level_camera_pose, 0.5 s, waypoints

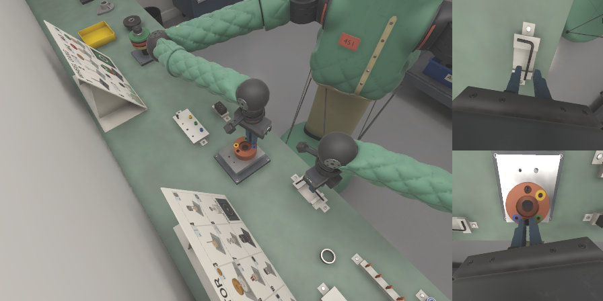R 34 723 484, 0 100 0, -76 0 65, 8. L 225 752 323, 0 100 0, 85 0 53, 25. Base. Camera 809, -6 85 52, 100 7 0
R508681371500600500424500565008 L556688331500600500585500553025 B500500500

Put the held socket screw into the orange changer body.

R509682371500600500424500565022
